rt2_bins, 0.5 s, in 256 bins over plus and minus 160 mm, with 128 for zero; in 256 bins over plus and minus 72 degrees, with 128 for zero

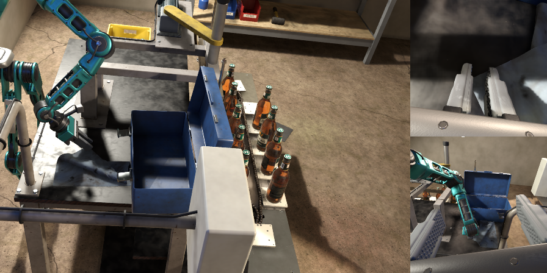R 350 -58 527, -8 99 -7, 96 9 26, 94. L 290 429 24, -10 66 -74, 99 14 0, 20. Camera 1567 627 1177, -76 13 -64, 6 99 14

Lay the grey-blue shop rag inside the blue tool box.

0 128 128 128 128 128 128 0 127 130 124 128 128 128 228
